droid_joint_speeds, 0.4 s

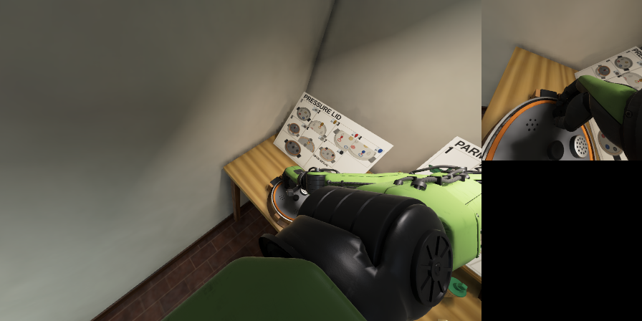R joints -48 63 112 -39 83, 284 -431 83, 0 0 -100, 90 -43 0, 18, tips 15 30 124, 24 64 125, 6 62 125, -10 41 61. Torso joints 880. Base. Head -37 54. Camera 107 -44 785, 46 -35 -81, -61 -80 0

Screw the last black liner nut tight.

[0.70, -0.74, 0.09, -1.61, 0.52, 0.97, 0.000, 0.000, 0.000, 0.000, 0.000, 0.000, 0.000, 0.000, 0.000, 0.000, 0.001, -0.004, 0.000, 0.000, 0.000, 0.000, 0.00, 0.00]
